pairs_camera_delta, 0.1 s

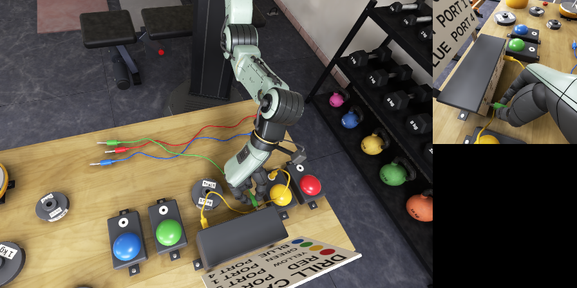R 96 142 641, 31 73 61, -94 34 8, 0, tips 20 43 149, 21 70 151, 8 53 79, -13 50 70. Base. Camera 679, 12 -51 -85

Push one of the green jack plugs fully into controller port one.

position x=+1 y=+4 z=-2 rotation rx=-0.2 ry=+0.0 rz=+0.0 thumb thumb_x=+2 thumb_y=+6 thumb_z=-1 index index_x=+1 index_y=-7 index_z=-2 middle middle_x=+0 middle_y=+0 middle_z=-1 ring ring_x=+0 ring_y=+0 ring_z=+0 | base forward=+0 left=+0 turn_left=+0.0
